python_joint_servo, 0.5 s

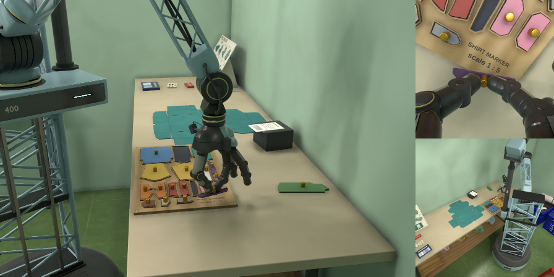R joints -14 45 22 112 -34 28 -24, 579 312 60, 0 0 -100, 10 99 0, 7, tips 0 -17 175, 30 95 176, 0 13 178, -30 95 176. Torso joints 551. Base. Camera 1325 -372 582, -70 62 -36, 66 75 0
arm.servo_j([-0.239, 0.793, 0.379, 1.958, -0.588, 0.496, -0.426])
arm.gripper.move(0.007)
arm.move_thumb(0.000, -0.017, 0.175)
arm.move_index(0.030, 0.095, 0.176)
arm.move_middle(0.000, 0.013, 0.178)
arm.move_ring(-0.030, 0.095, 0.176)
torso.move(0.551)
base.move(0.000, 0.000, 0.000)

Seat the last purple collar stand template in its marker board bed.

arm.servo_j([-0.187, 0.782, 0.516, 2.085, -0.845, 0.485, -0.873])
arm.gripper.move(0.000)
arm.move_thumb(0.000, -0.009, 0.172)
arm.move_index(0.030, 0.094, 0.176)
arm.move_middle(0.000, -0.002, 0.171)
arm.move_ring(-0.030, 0.094, 0.176)
